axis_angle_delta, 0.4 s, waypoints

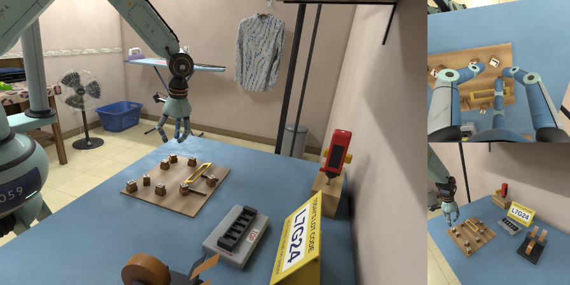R 338 371 101, -11 8 -99, 60 80 0, 29, tips 0 -36 146, 13 8 147, -13 8 147. Base. Camera 769 -322 442, -35 85 -40, 91 41 5

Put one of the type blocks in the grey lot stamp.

position: -0.1 0.7 -2.3; rotation: 0.64 -0.24 -0.73 0.9; thumb: 0.0 -0.1 0.1; index: 0.0 0.0 0.0; middle: 0.0 0.0 0.0
base: 0.0 0.0 0.0
